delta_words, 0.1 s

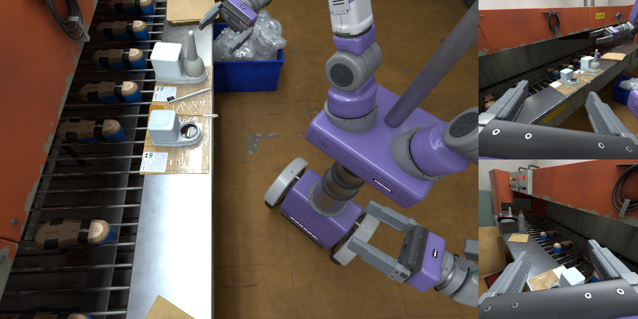R -54 502 652, -58 8 -81, -79 -32 53, 94. L 238 505 131, -80 11 59, 59 33 74, 94. Camera 838, 1 88 47, 100 -1 0

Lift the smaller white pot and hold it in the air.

R left 25 down 25 away 1 cw 6 tipright 3 L left 25 down 19 away 37 tipnear 1 tipright 8
